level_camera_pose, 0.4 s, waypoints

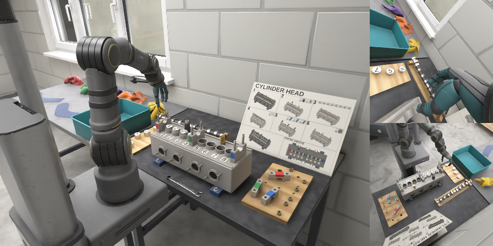R -122 414 1056, 0 100 -1, 32 1 95, 50, tips 13 8 105, 21 70 105, 5 70 105. Base. Camera 1433, -2 44 90, 100 5 0
R469604514500600499532501595050t500500500i500500500m500500500 B500500500

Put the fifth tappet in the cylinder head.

R452610534500600499516501599050
